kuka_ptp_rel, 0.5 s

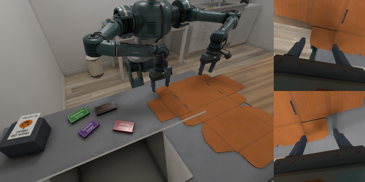R joints 85 46 -96 113 85 -80 67, 407 -156 32, -1 6 -100, 1 -100 -6, 76. L joints 84 49 -94 114 85 -80 65, 407 171 34, -1 -6 -100, -1 -100 6, 76. Torso joints 377. Base. Camera 903 -503 489, -72 30 -63, 42 91 -5

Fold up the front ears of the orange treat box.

R: PTP_REL {A1 -2.20, A2 -2.19, A3 -0.84, A4 -1.60, A5 -2.24, A6 1.53, A7 0.96}
L: PTP_REL {A1 -0.63, A2 -2.31, A3 -2.86, A4 -1.42, A5 -1.91, A6 2.42, A7 1.36}
SET_torso({t1 -2.1})
